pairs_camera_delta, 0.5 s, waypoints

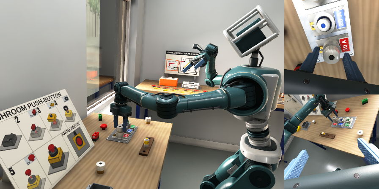R 283 -152 1241, -72 62 -33, -37 6 93, 110. L -113 169 1088, -6 97 25, 77 20 -61, 52. Base. Camera 506, 6 -97 -25

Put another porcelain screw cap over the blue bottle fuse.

R: position x=+0 y=+0 z=+0 | L: position x=-8 y=-22 z=-78 rotation rx=+1.9 ry=-32.4 rz=-8.3 | base forward=+0 left=+0 turn_left=+0.0
